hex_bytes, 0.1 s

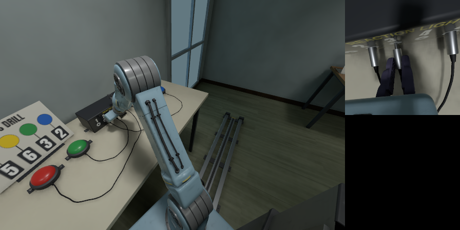R -335 508 579, -51 80 31, 51 0 86, 13. Base. Camera 557, 0 65 76, 100 0 0

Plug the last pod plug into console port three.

82D805823800800800FF8800800800
